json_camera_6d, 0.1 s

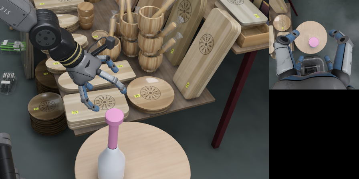R -74 -4 889, 50 53 69, -39 84 -37, 100, tips 0 -56 123, 57 0 123, 0 57 123, -57 0 123. Camera 1081, 8 -72 -69
{"arm": {"position": [-0.074, -0.004, 0.889], "rotation": [0.777, 0.083, -0.624, -0.389, 0.843, -0.371], "gripper": 0.100, "thumb": [0.000, -0.056, 0.123], "index": [0.057, 0.000, 0.123], "middle": [0.000, 0.057, 0.123], "ring": [-0.057, 0.000, 0.123]}}

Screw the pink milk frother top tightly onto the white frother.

{"done": true}
